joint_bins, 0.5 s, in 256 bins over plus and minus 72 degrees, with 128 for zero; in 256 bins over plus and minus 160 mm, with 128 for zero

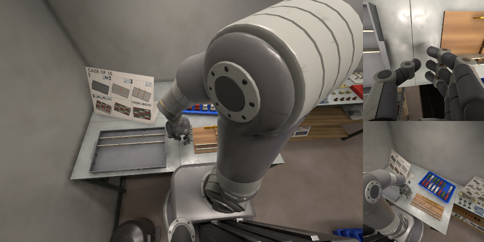R joints -57 7 -27 142 -18 43 118, 334 123 95, -1 -15 -99, -5 -99 15, 9, tips 0 -17 176, 30 15 178, 0 15 178, -30 15 178. Torso joints 695. Base. Head -5 57. Camera 9 152 770, 54 -4 -84, -8 -100 0

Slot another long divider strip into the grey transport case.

145 126 110 132 131 133 153 15 128 128 128 128 128 128 128 128 128 128 128 128 128 128 128 128 128 128
